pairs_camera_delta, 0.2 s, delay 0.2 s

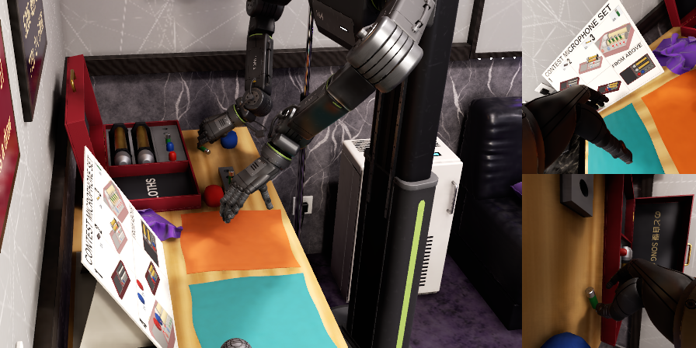R -158 -90 2017, -46 40 79, -76 29 -59, 18, tips 12 18 104, 13 61 105, 5 37 62, -8 33 55, -18 33 50. L -28 72 1422, -3 88 47, 92 -16 35, 81, tips 13 10 103, 18 -89 104, 3 -90 105, -11 -90 102, -24 -88 86. Base. Camera 911, 3 -88 -47

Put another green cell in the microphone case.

R: position x=+0 y=+15 z=+11 rotation rx=+0.0 ry=+0.3 rz=+0.1 grip=-3 thumb thumb_x=+0 thumb_y=+1 thumb_z=+0 index index_x=+0 index_y=-2 index_z=+1 middle middle_x=-1 middle_y=+0 middle_z=+0 ring ring_x=+0 ring_y=+0 ring_z=-1 little little_x=+0 little_y=+0 little_z=+0 | L: position x=+0 y=+0 z=+0
